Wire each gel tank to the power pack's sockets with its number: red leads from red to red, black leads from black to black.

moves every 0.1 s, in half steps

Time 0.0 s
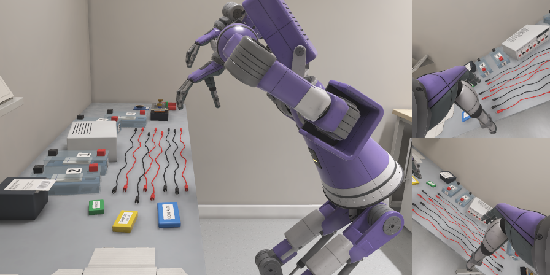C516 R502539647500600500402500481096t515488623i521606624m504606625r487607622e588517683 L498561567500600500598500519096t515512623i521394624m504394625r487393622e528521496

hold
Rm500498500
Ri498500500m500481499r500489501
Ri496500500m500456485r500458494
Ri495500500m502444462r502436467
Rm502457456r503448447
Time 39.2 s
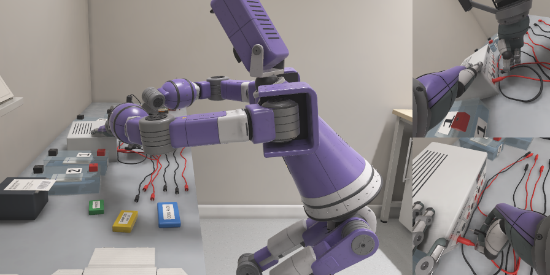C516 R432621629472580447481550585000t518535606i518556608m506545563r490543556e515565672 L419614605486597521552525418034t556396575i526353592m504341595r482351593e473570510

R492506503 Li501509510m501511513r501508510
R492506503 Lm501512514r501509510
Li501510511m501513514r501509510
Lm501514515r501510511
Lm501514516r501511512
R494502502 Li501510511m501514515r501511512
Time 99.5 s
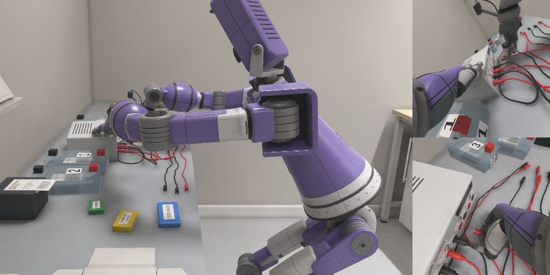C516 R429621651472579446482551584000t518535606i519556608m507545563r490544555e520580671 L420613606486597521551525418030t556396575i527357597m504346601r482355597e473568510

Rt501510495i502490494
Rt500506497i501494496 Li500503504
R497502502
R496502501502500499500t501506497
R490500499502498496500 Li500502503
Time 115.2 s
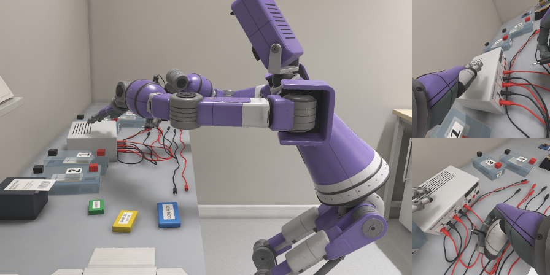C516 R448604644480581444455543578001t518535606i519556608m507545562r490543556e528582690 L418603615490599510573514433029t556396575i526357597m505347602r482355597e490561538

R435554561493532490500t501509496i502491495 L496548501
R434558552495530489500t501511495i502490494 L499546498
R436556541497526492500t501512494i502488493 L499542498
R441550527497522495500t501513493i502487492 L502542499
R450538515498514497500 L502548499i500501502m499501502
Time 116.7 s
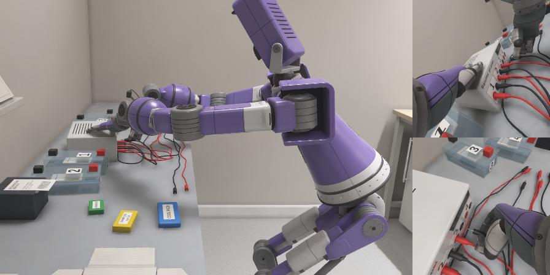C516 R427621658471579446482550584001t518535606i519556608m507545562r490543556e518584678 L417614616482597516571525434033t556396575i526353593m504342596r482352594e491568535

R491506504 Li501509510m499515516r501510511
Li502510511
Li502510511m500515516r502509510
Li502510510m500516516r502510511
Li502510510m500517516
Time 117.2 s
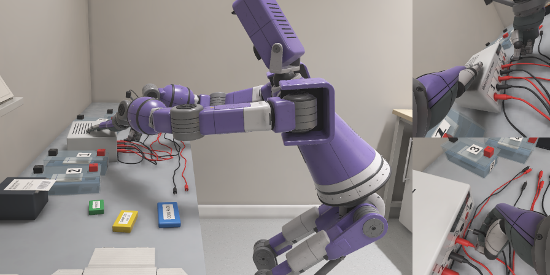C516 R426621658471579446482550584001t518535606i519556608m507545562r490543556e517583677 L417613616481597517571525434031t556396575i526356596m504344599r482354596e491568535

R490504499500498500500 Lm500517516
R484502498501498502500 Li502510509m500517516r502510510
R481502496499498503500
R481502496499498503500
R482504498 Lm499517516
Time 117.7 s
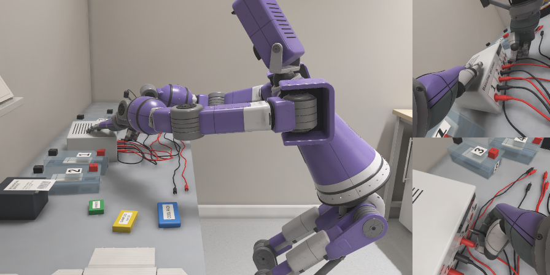C516 R423621657471579446480550584001t518535606i519556608m507545562r490543556e516583676 L416613616481597517571525435030t556396575i527357597m505345600r482355597e490568536

R482504498 Lm499517517
hold
R492502498 Li501509509m499518517
Rt501507497i501493496
Rt501508496i501491495
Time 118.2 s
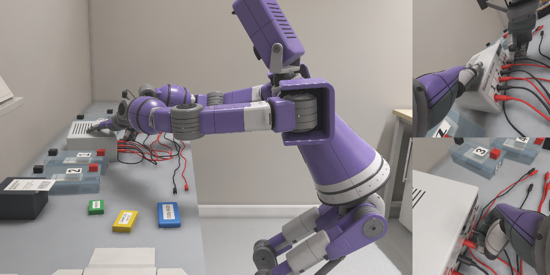C516 R422621657471579446480550584001t518535606i519556608m507545562r490543556e515582674 L416613616481597517571525435030t556396575i527357597m504345601r482355598e491568536

Rt502511494i502489493 Li502509510m500519517
Rt503518490i504483488m500500501 Lr503509509
R493502500t504523486i505479484 Lm500519518
R490502499 Lm499520518
R487502499t504523485i506478483 Li502508508
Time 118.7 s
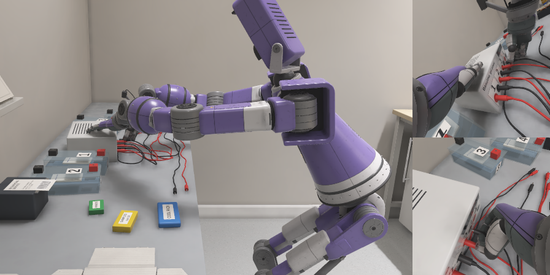C516 R422621657471579446480550584000t518536606i519556608m507545563r490543556e514582674 L416613616481597517571525435030t556396575i527357598m504346601r482356598e491568536

R484502498m500500499 Lr502508508
R481502496t504523485
R481502496
R478502496 Lm500521518r503508508
R475502495 Li502507507
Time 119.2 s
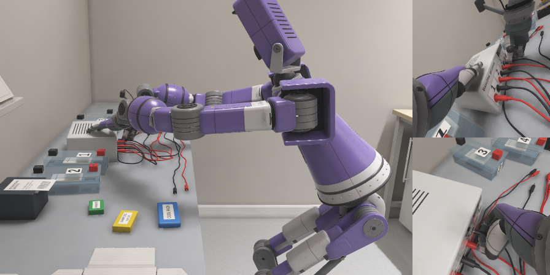C516 R420621657471579446480550584000t515536606i519556608m507545562r490543556e513581671 L417613616481597517571525435030t556396575i527357598m504346601r482356598e491568536

R474502493
R476504492
Lm500522519
Lr503508507
hold
Lr503507507
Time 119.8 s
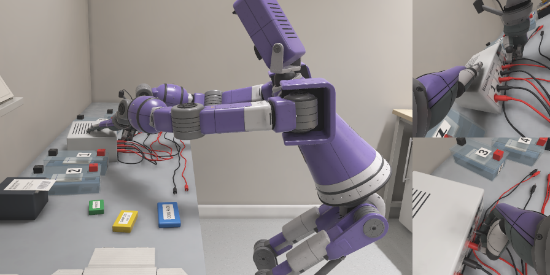C516 R419621656471579447480550585000t513536605i519556608m507545562r490543556e512581670 L417613616482597516572525435030t556396575i527357597m504346601r482356598e491568536

R478502493 Li502507507
Lm500523519
R477502491 Li502507506r503508508
R476500490 Lm500523520
hold
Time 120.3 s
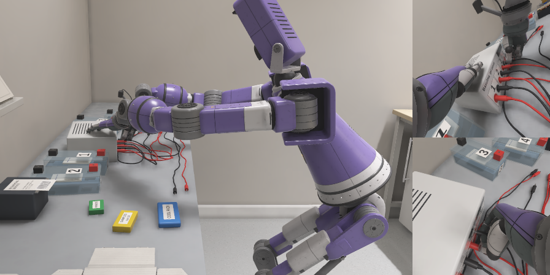C516 R418621656471579447481550585000t512536605i519556608m507545562r490543556e511580670 L417613616482597516572525435029t556396575i527357597m504346601r482356598e491568536

R476500490 Lm500524520
Lr504508508
hold
Lm500524521
Lm500525521
Li502506507
R479502490
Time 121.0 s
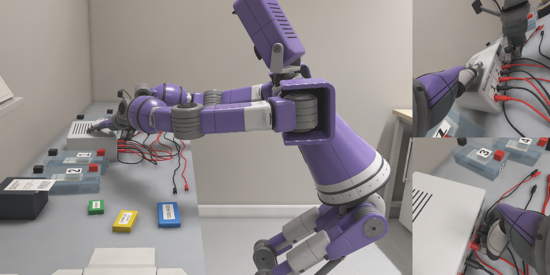C516 R418621656471579447481550585000t511536605i519556608m507545562r490543556e511580669 L417613616482597516572525435030t556396575i527357597m504346601r482356598e490567536

Lr503508509
R478502488 Lm500526521
R475502488 Lr503507508
hold
R475502488 Lm500526521r504506507
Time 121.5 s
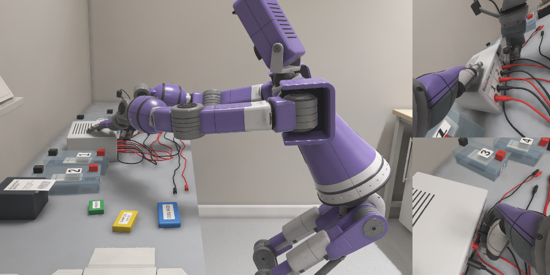C516 R417621656471579447481550585000t512536605i518556608m507545562r490543556e510579668 L417613616481597517572525435029t556396575i527357598m504346601r482356598e490567536

Lr504508508
Lr504509509
Lr504510510
Lm500526521r503508508
Li503505506
hold
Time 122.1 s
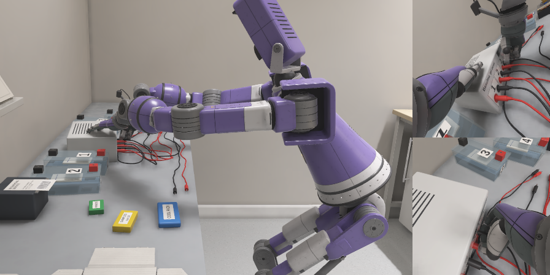C516 R417621656471579447481550585000t512536605i518556608m507545562r490543556e510579668 L417613616481597516572525435029t556396575i527357598m504346601r483356599e490567536

R479500490 Li503505505m500527522r503508507
R478500488 Lr503507507
Lr503506505
R478500488 Li502504504
L506548494i502505505
Li502505505r503507507
Lm501528522
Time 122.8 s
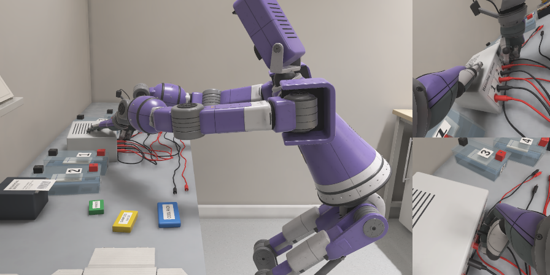C516 R417621656471579447481550585000t512536605i518556608m507545562r490543556e510579667 L417613616482597516572525435030t556396575i527357597m504346601r483356598e490567536

Rt508521487i505478484
R483500490t507517491i504482488r500500499
R489500491t507513494i503485491m500500499 Li502504504
R493500493t506508497i502489494 Lm500528522
R498500494t506506498i502492495
R498502494t505504498i502493496
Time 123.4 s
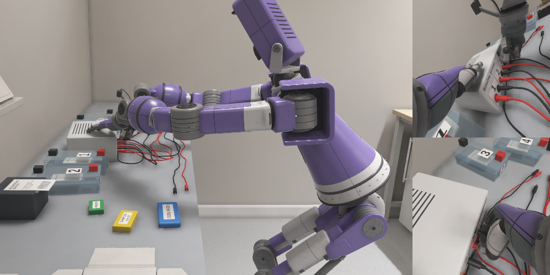C516 R417620656470579447480550585000t514536605i518557609m507545562r490543555e511580669 L416613616481597517571525435029t556396575i527357597m505346601r483356598e490567536

R498502494t503503499i501494497m500500501r500500501
Rt501502499m500500502
Ri500494497m500500503r500499502 Lr502506507
Rt500501500m500499503r500499502 Li501503504
Ri501495498m500499503r500499503
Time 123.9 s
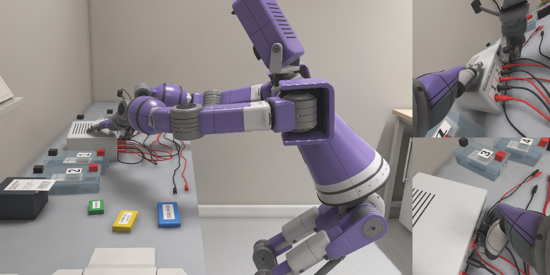C516 R417620655470579446480550584000t516536605i518557609m507545564r490543556e511580669 L416613616481597517571525435029t556396575i527357597m505346601r483356598e490568536

Rt501501500m500499503r500499503 Li501503503m499528522r501505506
Rm500500503 Li501503503
Ri501496498r500499502 Li501502502r501504505
R497504495t500501500i500498499m500500499r500500499 Li501503503r502507507
Rt499500500i499500500 Lr502508508
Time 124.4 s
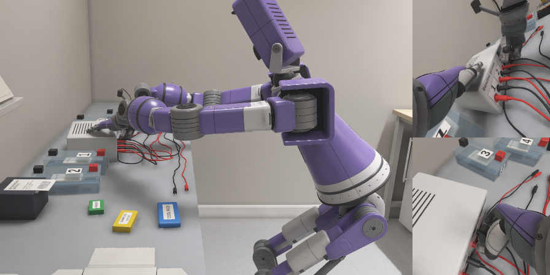C516 R417620655471579446480550584000t516536606i518558609m507544568r490541560e511580669 L416613616481597517571526435029t556396575i527357597m504346601r483355598e491568535

Rt500498500i500501500 Lr502505505
Rt500497500i500501500 Li500503503r502506506
Rt500496500i500502499 Lr502505505
R496504498t500495500i500504499 Lr501504504
R508486504500498500500i499506499m500500504r500499504
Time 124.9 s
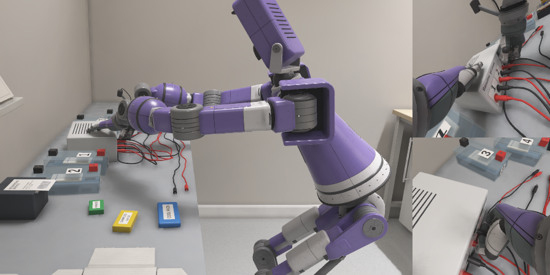C516 R417620655471579446480550584005t516532606i518561609m507544566r490542558e511580669 L416613616481597517571525434029t556396575i527357597m504346601r482356598e491568536

R524464510500496500500t501498501i499506499m500500506r500499505
R544458494502486503500i499503499r500499506e531500554 Li501503504
R559466463506476508500i500500499m499500504e540512555
R564480438508468509500i500498500r500500503e539518544 Lm500529523
R558492429507466510500m500500502e530518530
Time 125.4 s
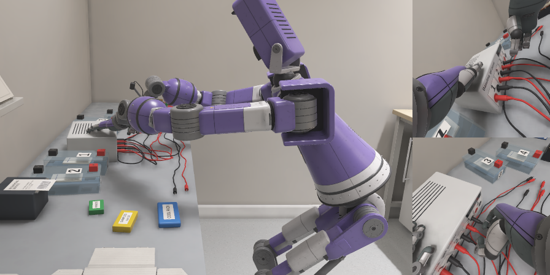C516 R430611648474580445464545582010t517530607i517566608m506544573r490540565e519582680 L416613616481597517571525434030t556396575i526356597m504346601r482355598e491568536

R555500427507464510500e525516522 Li501503503r502504504
R555502424507464510500m500500501
R554500423507464510500
R553502425507464510500
R554502423507464510500t500499500
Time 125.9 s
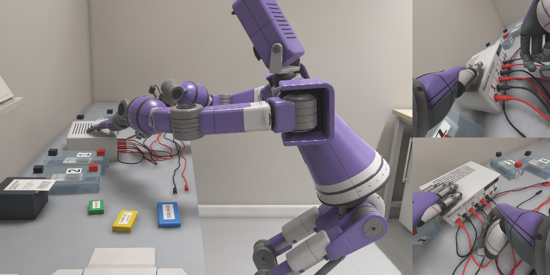C516 R446610628484582445436534569009t517530607i517565608m506543574r490541566e524586684 L416613616481597517571525434030t556396575i526356597m504346601r482355597e490568536

R552502427507466510500 Lr502504505
R552502424508464512500e499506496
R552502424508464512500e496504493
R554504423508464509500e492506488 Li502503504
R553504425508466509500
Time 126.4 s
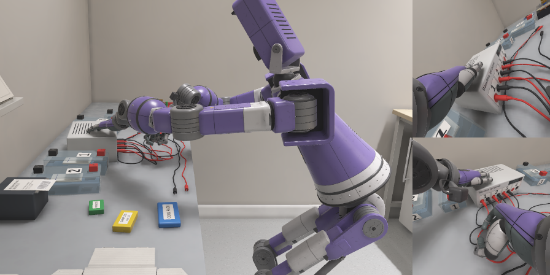C516 R461610608493585447414522547010t517529607i517565608m506543574r490541566e524588683 L416613616481597517571525434030t556396575i527356597m504346601r482355597e490568536

R555504424507464510500 Lm500530523
R554504423507464510500 Li501504504m500530523
R551506425508466512500
R552508424508466512500 Lr502504504
R553510425507466510500e478506464 Li501503503
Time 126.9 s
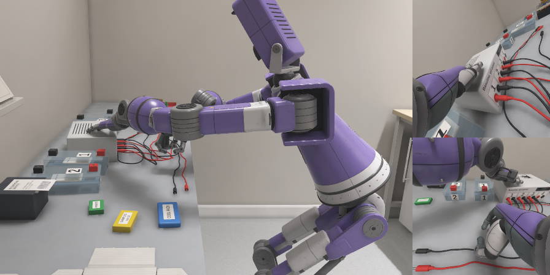C516 R476611588499588453402509519010t517529607i517565608m506543574r490541566e520592675 L416613616481597517571525434030t556396575i527357597m504346601r483355598e490568536

R554512423507464510500e476504461
R547516427507468510500
R542522433506472508500
R529526447503480505500 Lr501504504
R516528460502488503500
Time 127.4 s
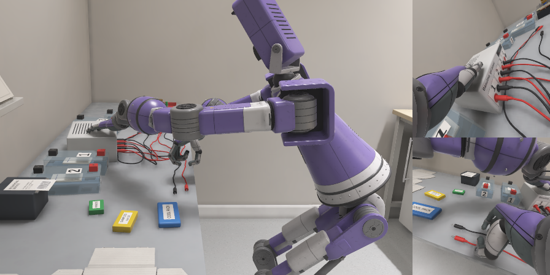C516 R489615570503591459400500493010t517529607i517565608m506543574r490541566e515595664 L416613616481597517571525434030t556396575i527357597m504346601r483355597e490568536

R504520478
Lr501504505
R496504501 Lr501505505
Lr501504505
R496504501
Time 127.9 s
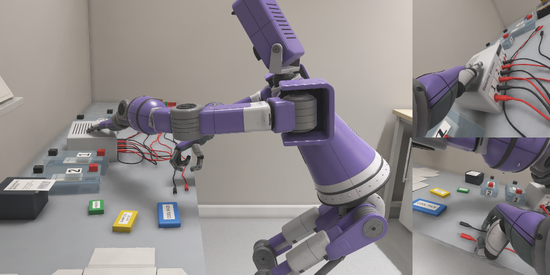C516 R490617567503591459400500491010t517529607i517565608m506543574r490541566e515596662 L416613616481597517571525434030t556396575i527357597m504346601r482355597e490568536

R497512485
R501526466
R502540460501500497500e498516465
R502548467e504518473 Lr502504504
R499544481e507518486
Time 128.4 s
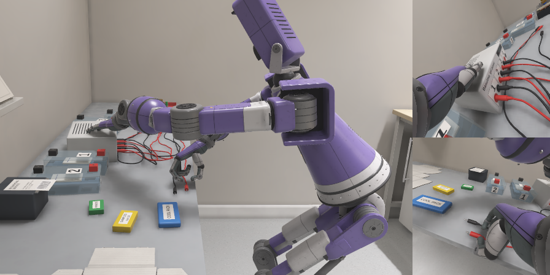C516 R491623560504591460400501491010t517529607i517565608m506543574r490541566e514600655 L416613616481597517571525434030t556396575i527357597m504346601r482355598e490568536

R498534494
R496520498 Lm501530523
hold
hold
R497504502 Lr501504504
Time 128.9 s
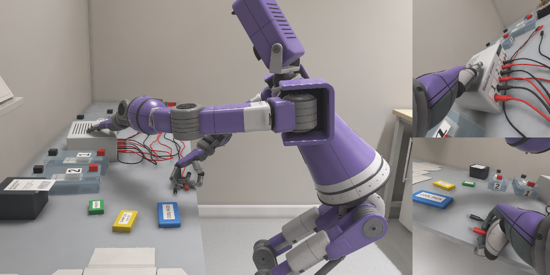C516 R491629558504591459400501491010t517529606i517565608m506543574r490541566e516602654 L416613616481597517571525434030t556396575i527357597m505346601r483355597e490568536

Rt500503500i500496500 L506540494485500481500
Rt500505500i500495500 L505520497487500485500
L503496498491500490500i500503504m500529523r501504505
Ri501495500 L502474499497500495500r501504504
Ri501495500 L503460498498500497500i499499499r500499499
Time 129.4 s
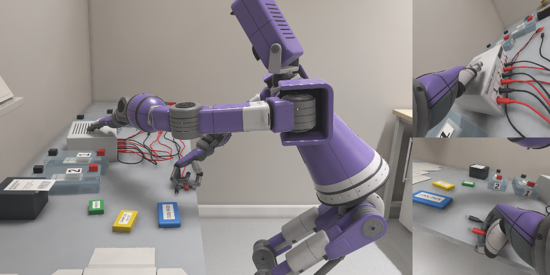C516 R491629559504591459400501491004t518533606i518561608m506543574r490541566e516602655 L416609617481597517571526434023t556396575i527359600m504357612r483359602e490566535

Rt500501500i501495500 L506454494491498490500i500498497m500521513r499496496
Rt500502500i500497500 L508460494485498481500i500497497m500510506
Rt500502499i500496498 L506494498487500485500m500497498e497476528
R501498502500502500500t501508496i501491495m500500497r500500497 L503532501494500492500m500480487
R494480509499504498500t502513493i503486492 L500550500498500497500i500499499m500479485
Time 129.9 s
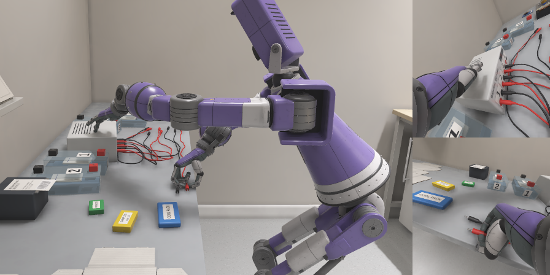C516 R491629559504591459400501491000t517535606i518557608m506543573r490541566e516602655 L418604615488599511573516434019t556396575i527356597m504369620r483355598e490561538

R486458522498508497500t501511494i502488494m500500497 L500556500i500499498m500482486
R470444552496518493500t501507497i502493497m500500497r500500497 L498554501m500490491
R458446574493528490500t500505498i501494497m500500497e498470547 L500552500m500493492
R449454590492534488500m500500497r500500497e506472559 L500552500i500500499m500496495r500499499
R446466592492534488500m500500497r500501497e515478558 L500554500i499500500
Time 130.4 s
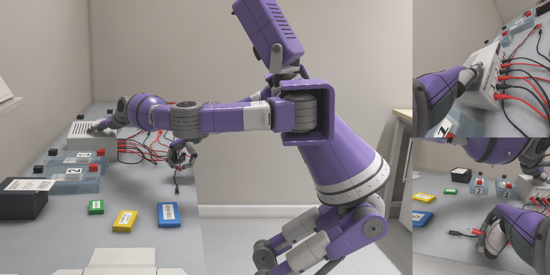C516 R485617570502589455400506507000t518535606i519556608m506543569r490541561e515596664 L418612615486598513573519434032t556396575i527355595m504343597r482353595e490567537

R444476596493536486500m500500497e521482556 L500548500i500502502m500500499r500501502
R442484597493536486500m500500497r500501497e521484553 Lm500503505
R442488600492536488500e525484551 Li500503504m500505507r500505506
R443490598492536488500m500501498r500501498e525486548 Li500504504m500506508
R443494598492536488500e525488541 Li500504504m500505507r500506507
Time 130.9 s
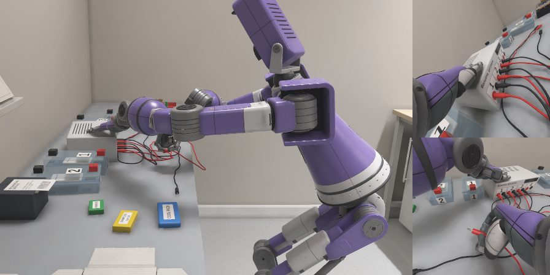C516 R471611595496586449409518537000t517535606i519556608m506543565r490542557e522592678 L417614616483597516572524434034t556396575i527353592m504341594r482351592e491568535

R442498600492536488500e523486538 Li501505505m500505506r500506507
R442502600494536487500e520484533 Li501505505r500507507
R442504600493536486500e516486528 Li501505504m500505506
R441506598492536488500e515488522 Li501504503m500505506r500507506
R441508598492536488500e512488518 Li501503502m501506507r500505504
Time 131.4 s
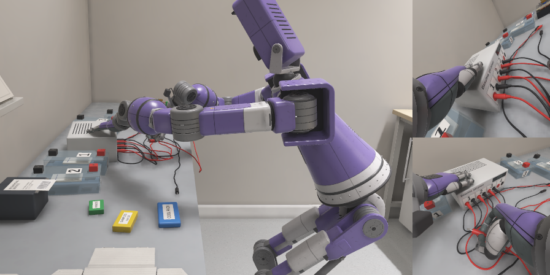C516 R456610623487583445431532564000t517535606i519556608m506544564r490543557e527588686 L417614616482597517571525434032t556396575i527354594m504343597r482353595e491568535

R442512597492536488500 Li501503501m501507507
R445514597492536488500 Li501507506m501507507r500505504
R443518598494536487500t501506497m500501499r500501499 Li501505505m501508508r501509508
R442520597494536487500t501507496i501493496 Li501505506m501507507r501507508
R442526590492536488500t501506496i501494496 Li501505507m501507507
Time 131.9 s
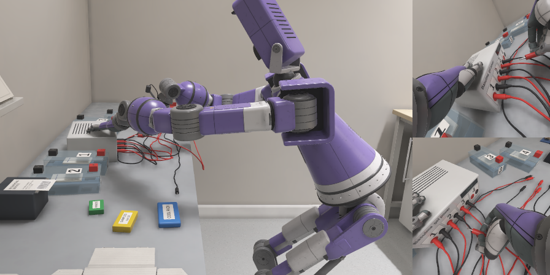C516 R442613648479581445458544580000t518535606i519556608m506545563r490543556e527586687 L417614616482597516572524435032t556396575i527355592m504342596r482353593e491568536

R441530588493534490500t501508496i502492496 Lm501506506r501507509
R441534574494530492500t501509496i502491495 Li501506508m501506506
R443532555497522492500t501510495i502490494 Lm501505505r501508510
R449530532498514494500t501512494i502489493 Li500506508m501505505
R458524514t501513493i502487492 Li500507509m500505504r501509510
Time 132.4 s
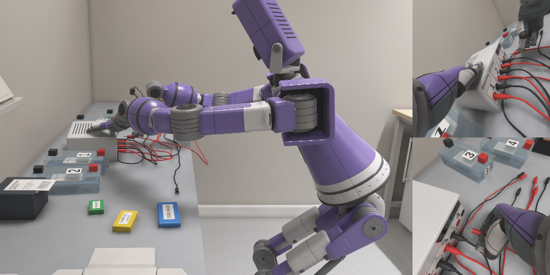C516 R429619665472580446481550584000t518535606i519556608m506545563r490544556e519584680 L417614616482597516572524435033t556396575i527354593m505342596r482353594e491568536

R475516502 Li500508510m500504503r500508509
R488508501501502502500 Li500507508m500504503
Rt501509496i501491495 Li500509510m500507506
Rt501505498i500495497 Lm500510510r500509510
Rt501505497 Lm501507509
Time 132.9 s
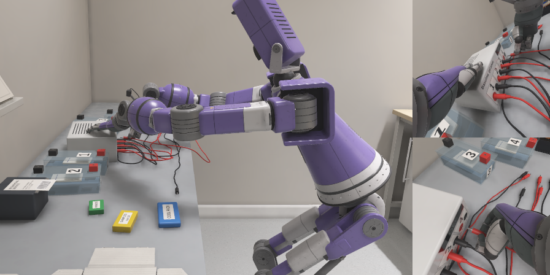C516 R425621665471580447482550585000t518535606i519556608m506545563r490544556e518583678 L417614616482597516572524434033t556396575i527354593m504343595r482352593e491568536

Li500510511m501507509r501510511
Lm501507510
Li500511512m501508510r501510511
Lm501509511r501510512
Li500512513m501511512r501511512
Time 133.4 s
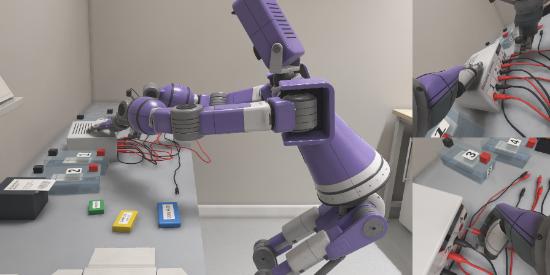C516 R425621665471580447482550585001t518535606i519556608m506545563r490544556e518583678 L417614616482597517572524435032t556396575i527355594m504343596r482353595e491568536

Lm501511512r501512513
Li500512513m501511512r501512513
Lm501511513
Li501511511m501511513r501511511
Li501512511m501511512
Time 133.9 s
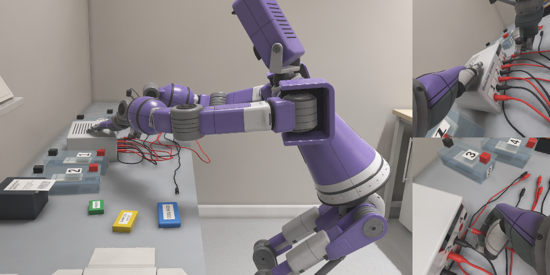C516 R425621665471580447482550585001t518535606i519556608m506545563r490544556e518583678 L417613616482597517571525435031t556396575i527356597m504344599r482355597e491568536

Lm501510511
R493502500501496494500 Lm501510511r502511510
R489500498502492489500 Lm501511511
R486498497502492489500 Lm501511512
R489500498502492492500
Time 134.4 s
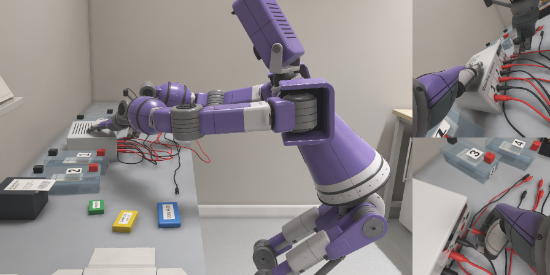C516 R424621665477581447482550584001t518535606i519556608m506545563r490544556e514581675 L417613616482597517572525435030t556396575i527357597m504345600r482355597e491568536

R487500499501496494500 Lm501512512r502511511
R487502499
R487504499 Li500510510
R487504499 Lm501513513
R486504500
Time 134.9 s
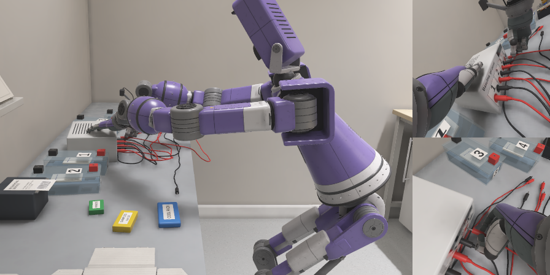C516 R422620664480582447481550584001t518535606i519556608m506545563r490544556e511578671 L417613616482597517572525435030t556396575i527357597m505345600r482355598e491568536

R487504499
Lm500514514
hold
Rt500507497i501493496 Lr501510510
Rt500508496i502492495 Lm501515515
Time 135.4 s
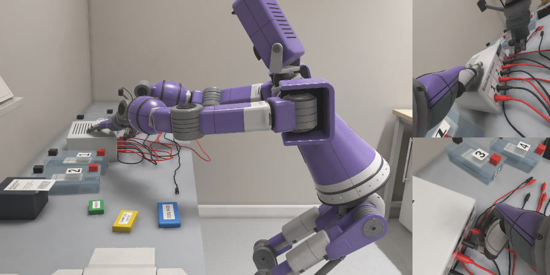C516 R421620664480582447481550584001t518535606i519556608m506545563r490544556e511577670 L417613616482597517572525435030t556396575i527357597m504345600r482355598e491568536

Rt501511494i503489493
R494504502t502517490i504484488m500499501r500499501
Rt502520488i504481486 Li500509509m501516515
R490502499t502516491i504485489m500500499r501500500 Lr502510510
R489502498t502518490i504483488m500501499r500501499
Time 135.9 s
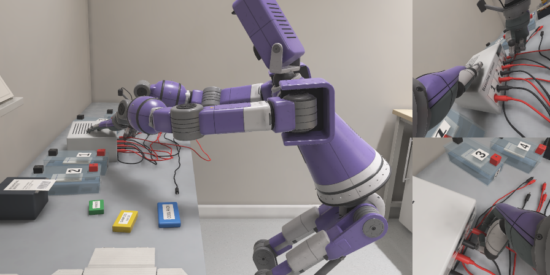C516 R421620664480582447481550584000t517536606i519556608m506545563r490543556e510577670 L417613616482597517571525435030t556396575i527357597m504345600r482356598e491568536

R486502497t503520488i505481486 Lm501517516
R481502496t503522486i505479484
R479504495
R481502496
R478502496 Lm501518516
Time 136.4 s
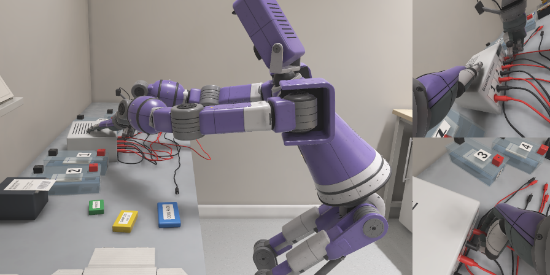C516 R419620664480582447482550584000t515536606i518556608m506546562r490544555e508575666 L417613616482597517572525435030t556396575i527357597m504345600r482356598e491568536

R477502494 Lm501518517r502509509
R479502495 Li500508508
hold
R486502497500498500500 Lm501519517
hold
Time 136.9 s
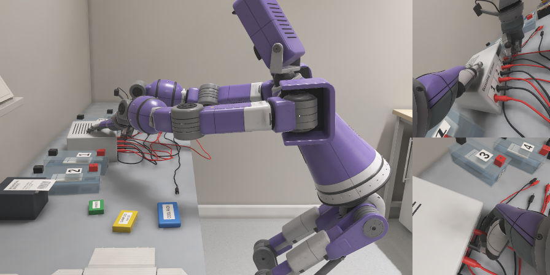C516 R417620664481582447482550584000t513537605i518556608m506546562r490544555e506573663 L417613616482597517572525435030t556396575i526357597m504346601r482356598e491568536

Lr503509509
Lm501520518
R491502497t506517489i504482487
R494502499t506513493i503486491 Li501507508m502520518
R497502499t505508496i502490494m500500499
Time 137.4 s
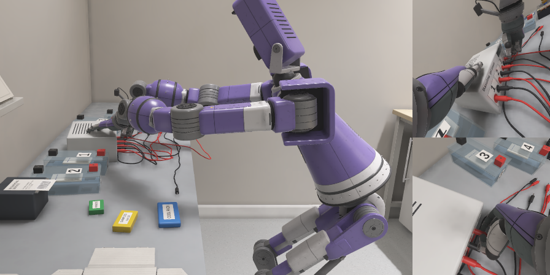C516 R418620664480582447481550584000t514536605i519556608m506546562r490544555e507574664 L417613616482597517572525435030t556396575i527357598m504346601r482356598e490568536

R500502500t504505498i501493496 Li501507507r503508508
R500502500t503503498i501494497m500499500 Li500507507m501521518
Rt502502498i501496497m500500501
R498504501t501501499i501497498r500499501 Lm501521519r502508508
Ri500498499m500499503r500499502
Rt500501500m500499504r500498503 Lm500521519
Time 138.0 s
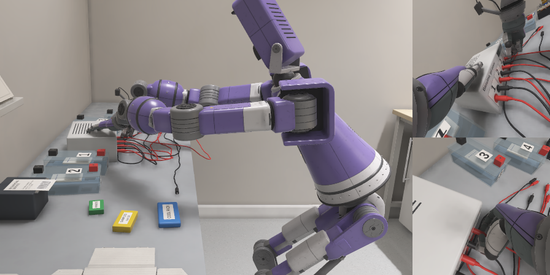C516 R418620663480582447481550584001t517535605i519557608m506545562r490543556e508575666 L416613616481597517571525435029t556396575i527357598m505346601r483356598e490568536

Rm500499504r500499503 Li499507506m500522519
Rt500501500m500500502
Ri500499499m500500499r500501500 Lr502507507
Rt500500499i500501500m500500498r500501498 Li500507507r502507507
Rt500499500 Li500508508m501523519
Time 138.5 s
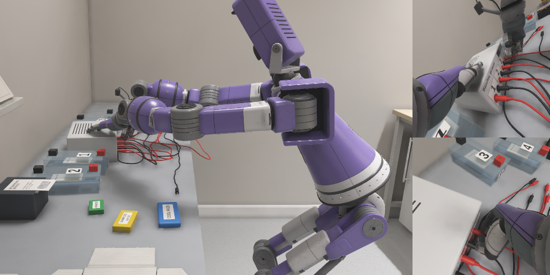C516 R418620664481582447481550584001t517535606i518557608m506544566r490542559e508575666 L416613616481597517571525435029t556396575i527358597m504346601r483356598e491568536

Rt500498500i500502500r500500499
Rt500497501i500502500 Li499507507
Rt500496500i499504500
R504486507500498500500t500496500i499506500m500500504r500498504 Lr502506507
R521462513501496502500i499505499m500500506r500498506e521498546 Lr502506506
